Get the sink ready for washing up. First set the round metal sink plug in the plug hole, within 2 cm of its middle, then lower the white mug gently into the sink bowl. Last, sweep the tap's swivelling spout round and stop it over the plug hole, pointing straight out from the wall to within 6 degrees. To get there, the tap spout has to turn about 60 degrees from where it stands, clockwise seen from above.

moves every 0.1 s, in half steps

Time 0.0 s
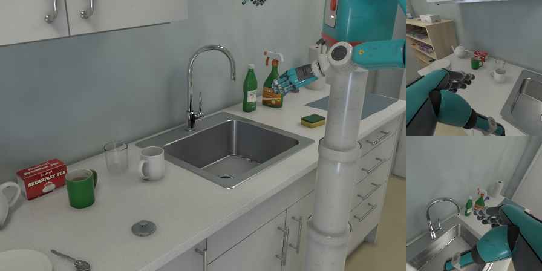C524 R540536592441575531547500588063t510492581i514569582m503570583r492570580l481569568e565477599 L559578508478564573596499530064t510508581i514431582m503430583r492430580l481431568e623541456

R502498499 L502500499
R502500499
R504506499e498500493 L502506499e501508502
R504514499e497502489 L502514499e505516505
R502518499e497508489 L502520499e506524508
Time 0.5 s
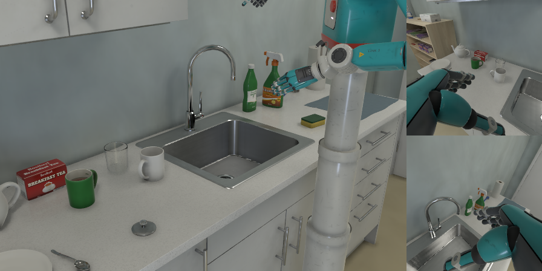C524 R540538592441575531547500588063t510492581i514569582m503570583r492570580l481569568e564477597 L559580508478564573595499530064t510508581i514431582m503430583r492430580l481431568e624542457

R502524499e499516489 L504524499e505528505
R502532499e498524491 L504532501e505536505
R504538499e498530491 L502538499e503542505
R502544499e495534488 L502544499e502544507
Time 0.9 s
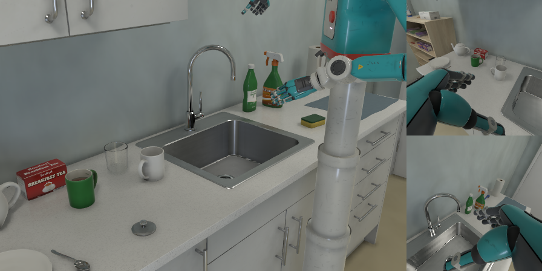C524 R540544592441575531547500588063t510492581i514569582m503570583r492570580l481569568e564482595 L559587508478564573595499530064t510508581i514431582m503430583r492430580l481431568e625549458

R502550499e491540487 L502550499e504546509
R502552499e489542489 L502554501e502548509
R502546501e496540493 L502546499e501544504
R502540501e500536494 L502540499e501542502
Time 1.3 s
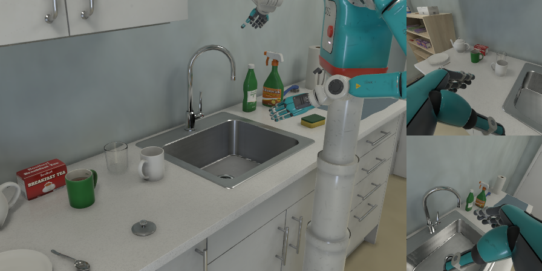C524 R540555592441575531547500588063t510492581i514569582m503570583r492570580l481569568e562491593 L559597508478565573596499530064t510508581i514431582m503430583r492430580l481431568e626559460

R504542499e498538493 L504542499e501544504
R504542499e498540493 L504544501e501544504
R502540499e500536494 L502540501e499544502
R502540499e498536491 L502538499e500544500
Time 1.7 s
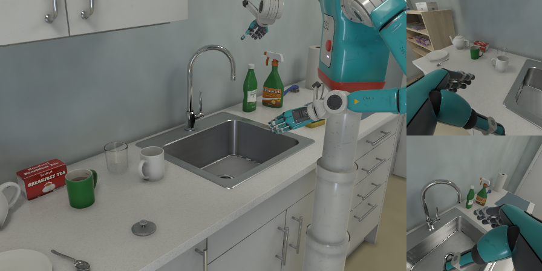C524 R540564592441575531547500588063t510492581i514569582m503570583r492570580l481569568e562498592 L559606509478564573595499530064t510508581i514431582m503430583r492430580l481431568e626568460

R502542499e497536489 L502542499e501544502
R502540499e497534487 L502542499e501544502
R502542499e497536489 L502542499e499544502
R502542501e498540493 L502542499e499544502
